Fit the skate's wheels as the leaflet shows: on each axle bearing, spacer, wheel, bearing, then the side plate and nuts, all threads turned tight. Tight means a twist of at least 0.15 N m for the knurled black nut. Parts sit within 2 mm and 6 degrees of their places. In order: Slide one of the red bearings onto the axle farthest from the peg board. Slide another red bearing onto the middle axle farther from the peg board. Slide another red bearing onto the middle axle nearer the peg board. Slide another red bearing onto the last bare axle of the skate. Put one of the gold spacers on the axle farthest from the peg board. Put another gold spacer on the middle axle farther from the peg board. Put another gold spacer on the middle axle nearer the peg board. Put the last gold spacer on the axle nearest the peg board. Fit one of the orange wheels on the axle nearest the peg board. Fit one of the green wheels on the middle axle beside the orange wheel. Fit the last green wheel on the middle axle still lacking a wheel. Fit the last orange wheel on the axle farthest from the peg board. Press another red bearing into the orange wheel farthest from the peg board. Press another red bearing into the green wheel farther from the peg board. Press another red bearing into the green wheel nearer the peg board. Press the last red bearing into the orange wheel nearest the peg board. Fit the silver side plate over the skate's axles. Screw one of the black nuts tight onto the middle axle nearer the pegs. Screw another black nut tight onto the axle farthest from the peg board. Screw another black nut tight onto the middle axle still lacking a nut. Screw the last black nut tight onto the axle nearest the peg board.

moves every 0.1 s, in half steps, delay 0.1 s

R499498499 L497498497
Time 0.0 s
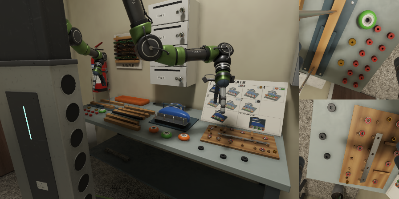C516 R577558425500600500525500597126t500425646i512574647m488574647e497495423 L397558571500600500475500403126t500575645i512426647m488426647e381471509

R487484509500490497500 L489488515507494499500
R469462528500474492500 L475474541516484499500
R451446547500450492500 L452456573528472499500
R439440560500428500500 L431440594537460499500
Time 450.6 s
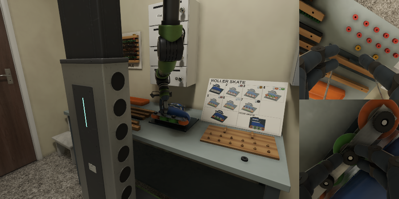C516 R520588486500600499484501599015t500484645i512515646m488517646e520495426 L394539544500600500402500520028t500523646i512478646m488478646e436495459

R498500499503558500500t500515494i500489496m500489496
R498500499501604498500t500517493i500487495m500487495
R498500499500636500500t500518492i500486494m500485495
R500500500499646502500t500521490i500484493m500483493
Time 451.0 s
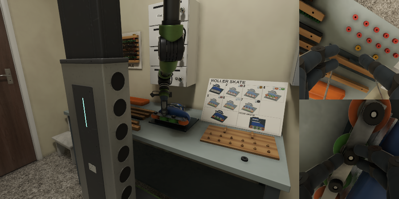C516 R519588486500600500521500598015t500484645i512515646m488517646e521495425 L394539544500600500402500520028t500523646i512478646m488478646e436495459

R500500500499648502500t500523489i500482492m500482493
R500500500499648502500t500524488i500481491m500481492
R500500500500650500500
R501500498500650500500t500521490i500482492m500483493
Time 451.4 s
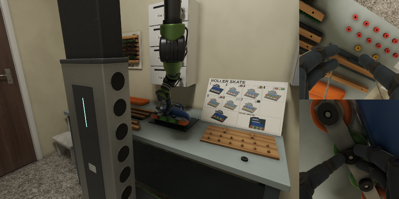C516 R519587487500600500593500538007t500490642i512513645m488515645e522496416 L394539544500600500402500520028t500523646i512478646m488478646e436495459

R500506497500650500500t500516492i500486494m500486494
R501506496500650500500
R501506496500650497500t500517492i500485494m500484494
R501506493498644499500
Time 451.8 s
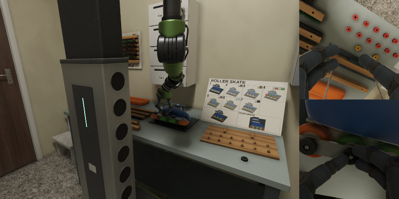C516 R520587488499600500588500453006t500491641i512512645m488516646e519496403 L394539544500600500402500520028t500523646i512478646m488478646e436495459

R501506490500626500500t500517491i500485493m500481492
R499506486500610500500
R496506486500594500500t500518492m500479492
R492506488500566500500
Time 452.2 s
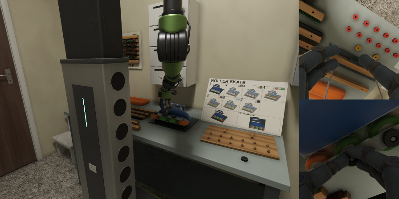C516 R521587488499600500544500410003t500491641i512506644m488517646e519495395 L394539545500600500402500520028t500523646i512478646m488478646e436495459

R492506488500536500500
hold
hold
hold
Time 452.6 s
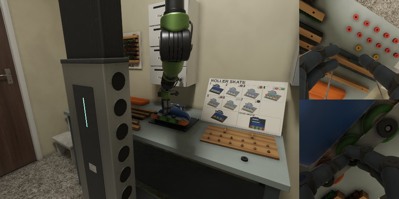C516 R521587488499600501524501403002t500492642i512504643m488518646e520494393 L395539544500600500402500520028t500523646i512478646m488478646e436495459

Rt500517491m500479492
Rt500511494i500497497m500483494
Rt500498500i500507501m500493498
Rt500488503i500515503m500501500
Rt500486504i500518504m500503501
Rt500485504i500520504
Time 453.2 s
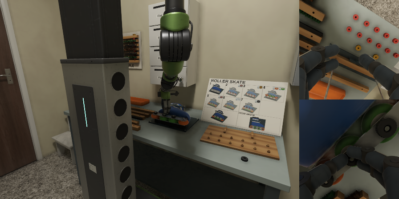C516 R521587488499600501523501403012t500484644i512506643m488520646e520494393 L394539544500600500402500520028t500523646i512478646m488478646e436495459

Rt500493502i500522505m500502501
Rt500498500i500524505
R490506484497496500500t500501500i500526506
R490506481497474500500i500527505
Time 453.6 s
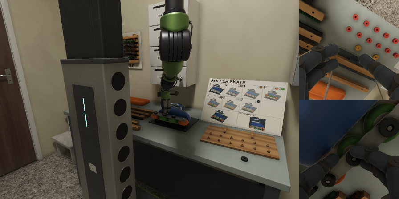C516 R520587488499600500523501403026t500477646i512516645m488523647e520494393 L394539545500600500402500520028t500523646i512478646m488478646e436495459

R497498495500444497500t500501500i500505501m500499500
R501496498501422498500i500497500m500499500
R502496504500400500500i500491500
R500498503502380501500i500491499
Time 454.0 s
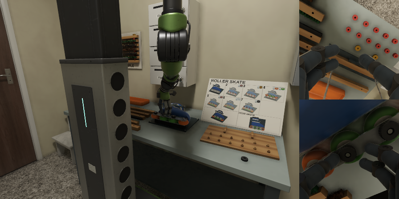C516 R519587486500600499559499419030t500478646i512528648m488521647e519495395 L394539544500600500402500520028t500523646i512478646m488478646e436495459

R500500500502364501500
R500498500502356501500i500496499
R498498499502356501500
R500498497499356502500
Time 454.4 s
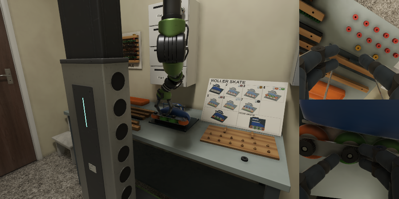C516 R519587487500600501597500476027t500478646i512522647m488521647e519496403 L394539544500600500402500520028t500523646i512478646m488478646e436495459

R500500497499356502500
R503502497498356499500
R501504498498388499500
R500502497498434499500
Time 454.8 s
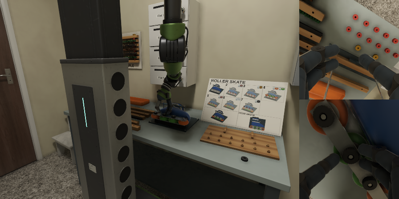C516 R519588487499600501578500563026t500478646i512521647m488521647e522496419 L394539544500600500402500520028t500523646i512478646m488478646e436495459

hold
hold
hold
hold
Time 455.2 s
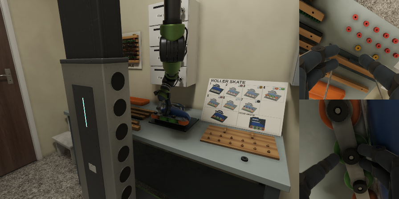C516 R519588487500600500570500571026t500478646i512521647m488521647e522496421 L394539544500600500402500520028t500523646i512478646m488478646e436495459

hold
R501500498
hold
R501502498
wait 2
Rt500502500i500499500m500498500
Rt500506500i500495500m500494500
hold
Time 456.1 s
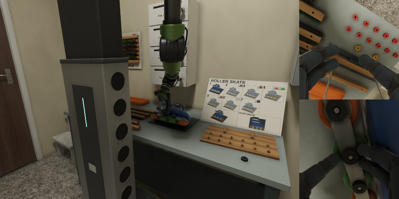C516 R519588487500600500570500571024t500479646i512519646m488520647e522496421 L394539544500600500402500520028t500523646i512478646m488478646e436495459

Rt500506500i500495500m500494500
Rt500503499i500499500m500497499
Rt500513495i500491497m500490496
Rt500522489i500484493m500482492
Rt500526486i500480491m500478490
R498498499500502500500i500482492m500477490
R500498500500534500500i500481492m500476489
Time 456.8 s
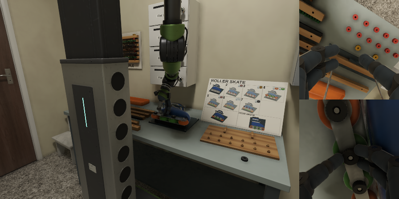C516 R519588487500600500570500571015t500484645i512515646m488518647e522496421 L394539544500600500402500520028t500523646i512478646m488478646e436495459

R500500500500580500500t500524488m500475489
R501500498500620500500t500523489m500474488
R503502497499640502500i500486494m500471487
R504506493499646502500i500487493m500479491
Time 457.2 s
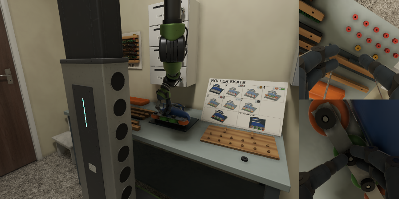C516 R519587488500600501594500534006t500490642i512509645m488516646e521496414 L394539544500600500402500520028t500523646i512478646m488478646e436495459

R502508491499648502500
R502508488497648500500
R502508488498648499500i500495497
R502508494500636500500
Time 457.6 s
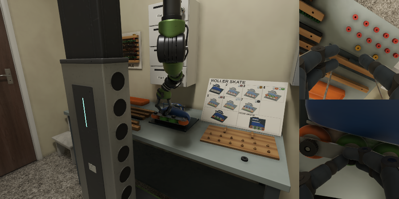C516 R519587488500600499587500451000t500491642i512500640m488515646e519496401 L394539544500600500402500520028t500523646i512478646m488478646e436495459

R504508495501618498500i500498500
R508508496501602498500
R510508498501578498500m500487494
R511508496501546498500m500495498
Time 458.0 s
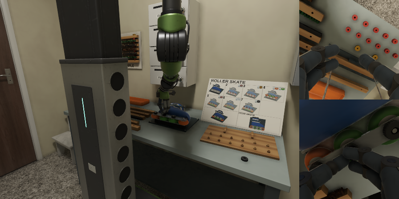C516 R518587488499600499543499410000t500492641i512500641m488502641e519495394 L393539544500600500402500520028t500523646i512478646m488478646e436495459

R511508493501520498500
hold
hold
hold
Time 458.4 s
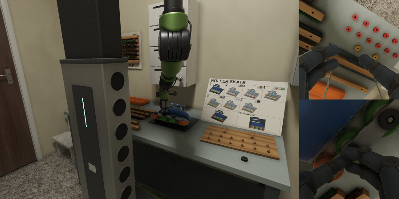C516 R518587488499600501524501403000t500493641i512500640m488501641e520494393 L394539544500600500402500520028t500523646i512478646m488478646e436495459

Rt500512494i500499500m500498499
Rt500502499i500508503m500507502
Rt500490503i500517505m500516505
Rt500485504i500520506m500519505
Rt500484504i500521506m500521506
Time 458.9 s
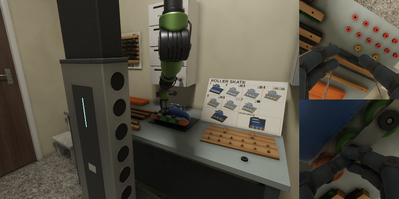C516 R519587488499600501524501403000t500490642i512504641m488504641e520494392 L394539544500600500402500520028t500523646i512478646m488478646e436495459

Rt500490503i500521506m500522506
Rt500497501i500521506m500522506
Ri500521506m500522506
R500512487497484500500t500501500i500521506m500521506
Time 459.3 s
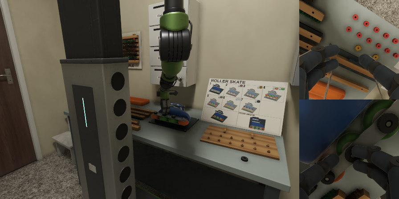C516 R520586489500600501523501403020t500477646i512514643m488514643e520494393 L394539544500600500402500520028t500523646i512478646m488478646e436495459

R500512484497456500500i500521506m500521506
R501510483497428500500i500520506m500521506
R502510486500406500500i500510503
R500504497502392501500i500492498m500508502
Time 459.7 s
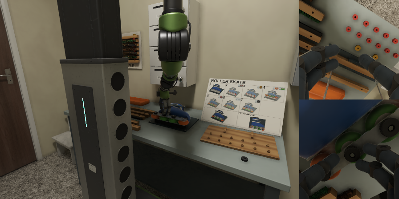C516 R519587487500600499542499409032t500478646i512531649m488523647e519495394 L394539544500600500402500520028t500523646i512478646m488478646e436495459

R499502502503384503500i500488497m500491498
R497504503502386501500i500487497m500487497
R500502503502416501500i500493499m500488498
Rt500501500i500498500m500493498
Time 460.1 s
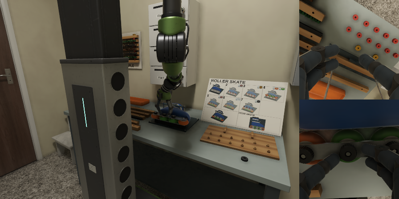C516 R519588485500600499588500452032t500478646i512523647m488530648e519496401 L394539544500600500402500520028t500523646i512478646m488478646e436495459

R507500519503482500500t500505499i500498499m500493498
R505502512502494501500t500500499i500499500m500497499
Rt500499500m500498500
Ri500501501
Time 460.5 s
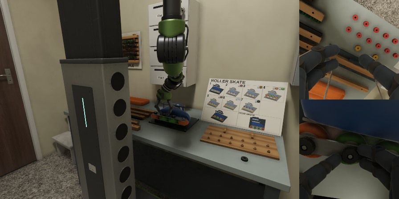C516 R519588487499600500596501471023t500480645i512520646m488521646e520496405 L394539545500600500402500520028t500523646i512478646m488478646e436495459

Rt500502501i500498501m500498501
Rt500504500i500495500m500496500
Rt500505500m500495500
Rt500505500i500494500m500495500
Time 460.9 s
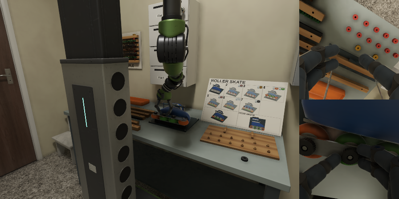C516 R519588487499600500596501471020t500481646i512518647m488518647e520496405 L394539544500600500402500520028t500523646i512478646m488478646e436495459

Rt500500499i500499500m500495500
Rt500501500i500499500m500499500
Rt500510496i500492497m500493497
Rt500520491i500485494m500487494
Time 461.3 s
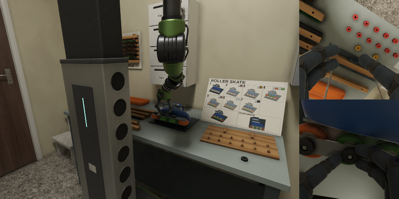C516 R519588487499600500596501471016t500482645i512516647m488515646e519496405 L394539544500600500402500520028t500523646i512478646m488478646e436495459

R498500499500504500500t500527486i500479490m500481491
R500500500500534500500i500479491
R501500498498572499500t500524489
R501502498498602499500t500518492
R500506497498614499500t500517492i500483492m500483493
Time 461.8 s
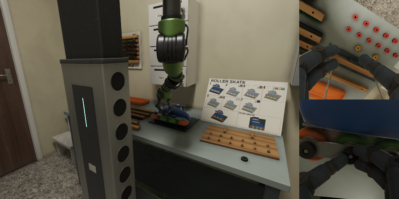C516 R519587487500600500586500449007t500490642i512513646m488514646e519496400 L394539544500600500402500520028t500523646i512478646m488478646e436495459

R501508496500610500500
R499508494500604500500
R498508493502586501500
R496508492502556501500
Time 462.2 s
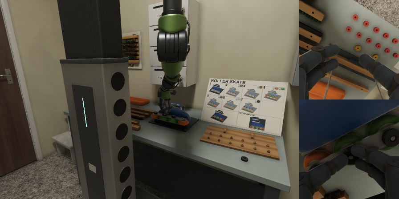C516 R520587488500600499547500412006t500490641i512511645m488515646e519495395 L394539544500600500402500520028t500523646i512478646m488478646e436495459

R494508492
hold
hold
hold
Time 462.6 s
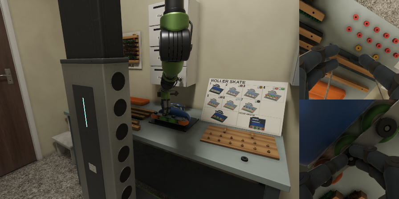C516 R521587488500600501525501403006t500490641i512509645m488516646e520494393 L394539544500600500402500520028t500523646i512478646m488478646e436495459

Ri500488494
Rt500506498i500496498m500489496
Rt500493503i500508501m500501500
Rt500486504i500514502m500507501
Rt500484505i500516502m500507501
Rt500485503i500516502m500507500
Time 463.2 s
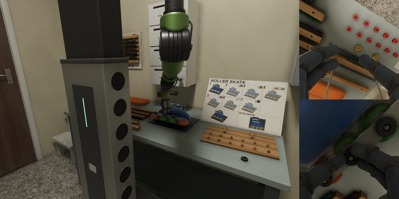C516 R520588487500600500525500403023t500480645i512519646m488521647e520494392 L394539544500600500402500520028t500523646i512478646m488478646e436495459

R497500497500502500500i500506501m500503500
Rt500497500m500501500
R504490501t500501500i500499500m500499500
R512466507500498500500t500503500
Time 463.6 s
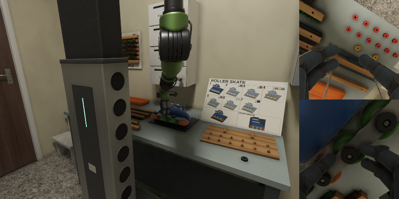C516 R519588487500600500524500403035t500473646i512525647m488524647e520494392 L394539544500600500402500520028t500523646i512478646m488478646e436495459

R531444510500494500500i500499500
R568430502500486500500i500499500
R605434483500476500500i500499500
R626446452500462500500
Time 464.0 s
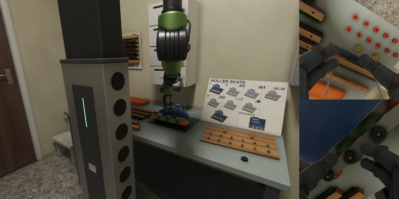C516 R529578488499600500530500405031t500475646i512524647m488523647e516494391 L394539544500600500402500520028t500523646i512478646m488478646e436495459

R630462426500452500500
R625476403500446500500
R618486393500446500500
R613494383500444497500
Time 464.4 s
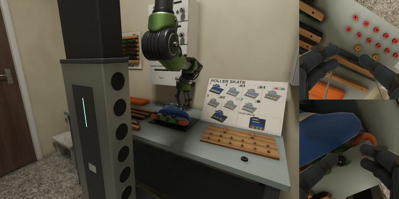C516 R551572473499600500556501417031t500475646i512523647m488523647e507494396 L394539544500600500402500520028t500523646i512478646m488478646e436495459

R608502377501444496500
R602508371502444491500
R596512366502444486500
R590518364502444478500
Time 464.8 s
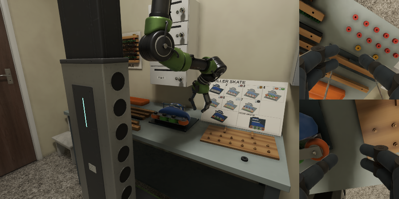C516 R567573455502600503577500437031t500475646i512523647m488523647e505495403 L394539544500600500402500520028t500523646i512478646m488478646e436495459

R584524362498444475500
R580530361492446478500
R575536360486446483500
R569544357481446489500
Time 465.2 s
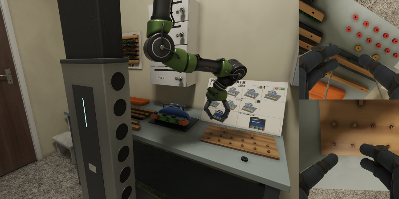C516 R583577430514599506594488468031t500475646i512523647m488523647e510496411 L394539544500600500402500520028t500523646i512478646m488478646e436495459

R561554358480446496500
R551564358481450510500
R536570366486458520500
R521568387491470526500
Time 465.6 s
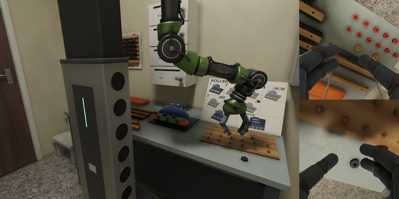C516 R591586409513599502599487495031t500475646i512523647m488523647e519496412 L394539544500600500402500520028t500523646i512478646m488478646e436495459

R508558415496482523500
R501536452
hold
hold
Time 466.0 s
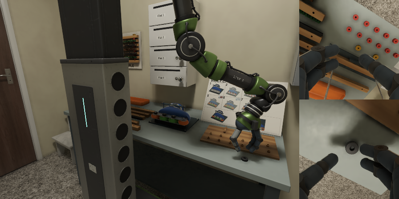C516 R593595396500600501600499505031t500475646i512523647m488523647e537495409 L394539544500600500402500520028t500523646i512478646m488478646e436495459

R498498499497500500500
hold
hold
R504514498500486500500
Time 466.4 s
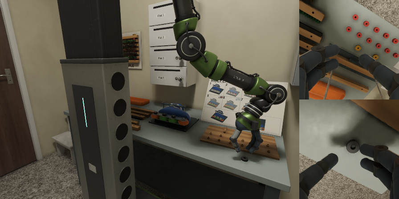C516 R593595395500600500600500506031t500475646i512523647m488523647e537495409 L394539544500600500402500520028t500523646i512478646m488478646e436495459

R510528498500476500500
R510542498500472500500
R508544499500478500500
R503540500
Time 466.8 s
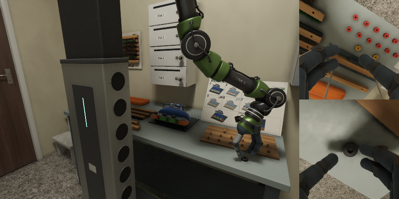C516 R594601395500600500598500519031t500475646i512523647m488523647e543494409 L394539544500600500402500520028t500523646i512478646m488478646e436495459

R500530500
hold
hold
Rt500501500
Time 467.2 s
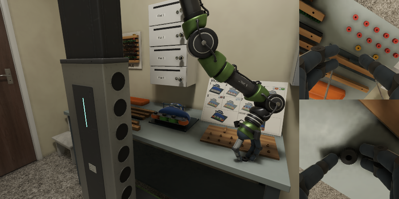C516 R595604395500600500598500521031t500475646i512523647m488523647e547493408 L394539544500600500402500520028t500523646i512478646m488478646e436495459

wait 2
Rt500506500i500495500m500495500
hold
Ri500495500m500495500
Rt500506500i500495500m500495500
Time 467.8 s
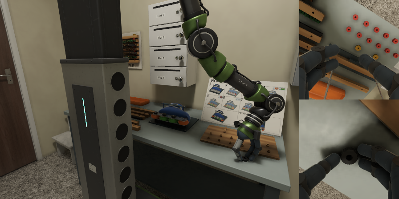C516 R594604395500600500598500521023t500479646i512520647m488520647e547493408 L394539544500600500402500520028t500523646i512478646m488478646e436495459

Rt500506500i500495500m500495500
Rt500506500i500495500m500495500
Rt500501500i500499500m500498500
Rt500505498i500497499m500498499
Rt500508497i500495498m500496498
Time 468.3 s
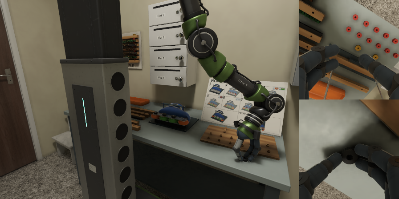C516 R594604395499600500598501521018t500481646i512517647m488516647e547493408 L394539544500600500402500520028t500523646i512478646m488478646e436495459

Rt500510496i500494497m500495497
R500492500i500494498m500494498
R500474500i500494498
R499446510499496494500
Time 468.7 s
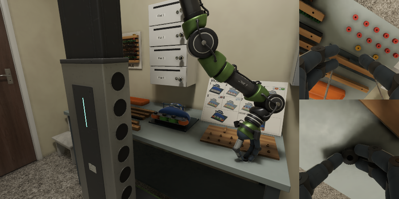C516 R595604395500600500598500521016t500483645i512516647m488516646e547493408 L394539544500600500402500520028t500523646i512478646m488478646e436495459

R497414531497490487500
R487396559497478482500
R470392589497456482500
R454402608497432485500
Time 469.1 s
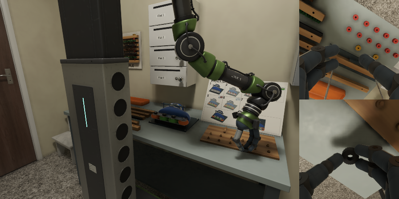C516 R594590401507600499596494529016t500483645i512516647m488516647e527496412 L394539544500600500402500520028t500523646i512478646m488478646e436495459

R445422613496412489500
R444442607495402496500
R446460596494396501500
R451472584493396505500
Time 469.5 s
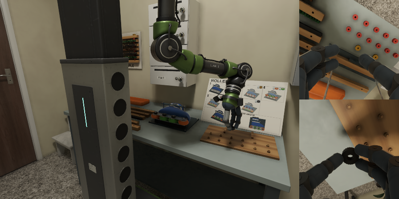C516 R587578418513599500575490565016t500483645i512516647m488516647e513496410 L394539544500600500402500520028t500523646i512478646m488478646e436495459

R453478575494396508500
R455484569492398509500
R458486564493398512500
R460490560493398512500
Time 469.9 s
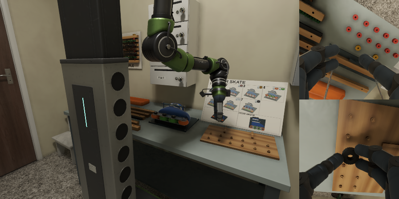C516 R578574433507600502516497599016t500483645i512516647m488516647e508495402 L394539544500600500402500520028t500523646i512478646m488478646e436495459

R463492557494398511500
R462494555496398507500
R463494550499398504500
R463496547500396503500
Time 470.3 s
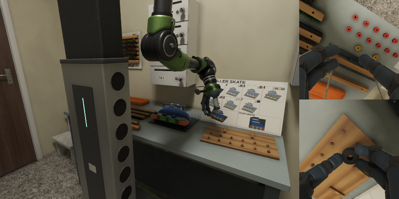C516 R571572443500600500457500590016t500483645i512516647m488516647e508494396 L394539544500600500402500520028t500523646i512478646m488478646e436495459

R463496545500396500500
R464498543500396500500
R464498543502398501500
R465500542502398501500
